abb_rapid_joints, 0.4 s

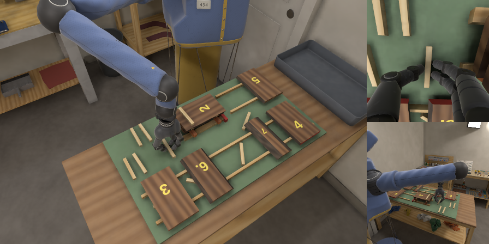R joints 108 45 -123 111 -67 4 40, 710 -296 35, 0 0 -100, -38 92 0, 17, tips 0 -20 177, 15 21 178, -15 19 178. Torso joints 706. Base. Camera 1326 -326 1032, -59 9 -80, 14 99 1
MoveAbsJ [107.8,45.2,-123.1,110.7,-67.2,4.3,40.3], vmax, fine, tool0;
g_MoveTo 17.3;
Set_thumb [0.0,-19.6,176.8];
Set_index [15.2,20.8,178.4];
Set_middle [-15.2,19.5,178.4];
Set_torso [705.9];
Set_base [0.0,0.0,0.0];

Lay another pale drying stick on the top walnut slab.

MoveAbsJ [107.7,45.2,-123.1,110.5,-67.1,4.1,40.2], vmax, fine, tool0;
g_MoveTo 0.0;
Set_thumb [0.0,-12.0,175.1];
Set_index [15.2,13.9,176.6];
Set_middle [-15.2,12.8,176.7];
